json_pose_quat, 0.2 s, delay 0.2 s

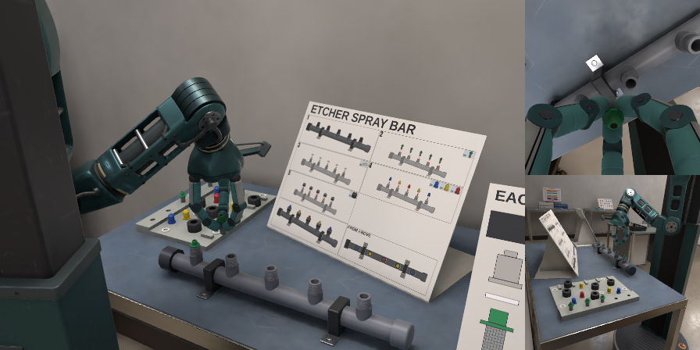R 209 -202 139, 1 0 -100, -100 -2 -1, 7, tips 0 -12 152, 10 6 152, -10 6 152. Base. Camera -610 -416 556, 92 15 -37, 14 -99 -6
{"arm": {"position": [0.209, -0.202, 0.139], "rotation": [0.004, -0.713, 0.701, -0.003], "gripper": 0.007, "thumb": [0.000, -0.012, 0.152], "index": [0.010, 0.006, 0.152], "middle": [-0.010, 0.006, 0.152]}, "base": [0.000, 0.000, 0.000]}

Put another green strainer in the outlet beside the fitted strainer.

{"arm": {"position": [0.191, -0.216, 0.133], "rotation": [0.000, -0.679, 0.734, 0.000], "gripper": 0.000, "thumb": [0.000, -0.006, 0.149], "index": [0.002, 0.002, 0.148], "middle": [-0.002, 0.001, 0.148]}}
